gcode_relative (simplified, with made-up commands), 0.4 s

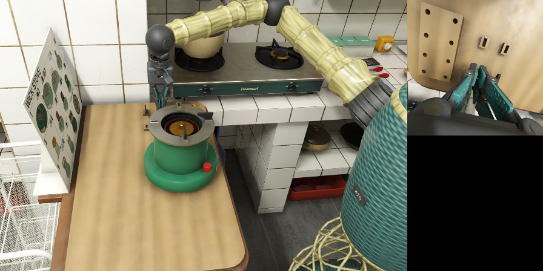R 683 -477 69, 0 0 -100, 100 -1 0, 4. Camera 756 587 800, -16 -76 -63, -98 16 6

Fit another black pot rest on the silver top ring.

G91 G1 X-12.4 Y58.7 Z73.8 A0.0 B0.0 C0.0 S0.0
